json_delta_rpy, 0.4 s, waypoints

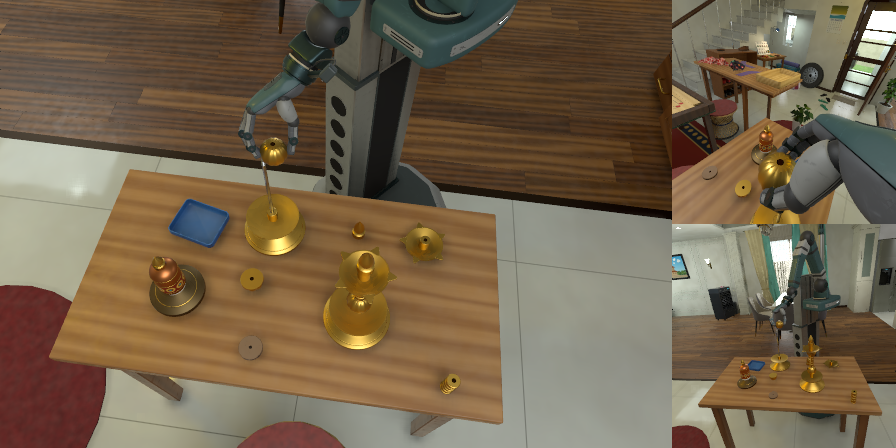R 84 -476 330, 43 -31 -85, -60 -80 -1, 45, tips 14 15 124, 21 76 125, 4 76 125. Base. Camera 565 -776 1033, -35 35 -87, 67 74 2

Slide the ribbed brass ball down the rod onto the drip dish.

{"arm": {"position": {"x": -28.7, "y": -9.5, "z": 1.0}, "rotation": {"roll": -0.5, "pitch": 0.5, "yaw": -2.5}, "grip": 0.32, "thumb": {"thumb_x": 2.1, "thumb_y": 26.0, "thumb_z": -5.1}, "index": {"index_x": -0.7, "index_y": -16.0, "index_z": -3.1}, "middle": {"middle_x": 0.4, "middle_y": -9.3, "middle_z": -2.3}}, "base": {"forward": -0.2, "left": 0.0, "turn_left": 0.0}}
